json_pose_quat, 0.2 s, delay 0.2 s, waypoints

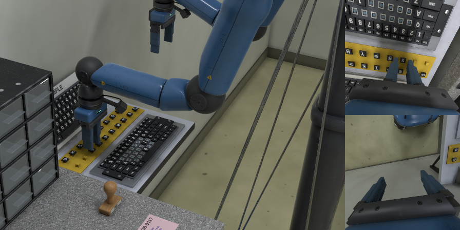R 511 -260 146, 0 0 -100, 0 100 0, 94. L 490 225 40, 0 0 -100, 0 100 0, 25. Base. Camera -233 1360 952, 33 -79 -52, -91 -42 5
{"right": {"position": [0.511, -0.260, 0.146], "rotation": [0.000, 0.000, -1.000, 0.000], "gripper": 0.094}, "left": {"position": [0.490, 0.225, 0.040], "rotation": [0.002, 0.001, 1.000, 0.000], "gripper": 0.025}, "base": [0.000, 0.000, 0.000]}

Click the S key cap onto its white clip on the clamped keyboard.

{"right": {"position": [0.511, -0.259, 0.146]}, "left": {"position": [0.489, 0.226, 0.025], "rotation": [0.000, 0.001, 1.000, -0.001]}, "base": [0.001, 0.000, 0.000]}
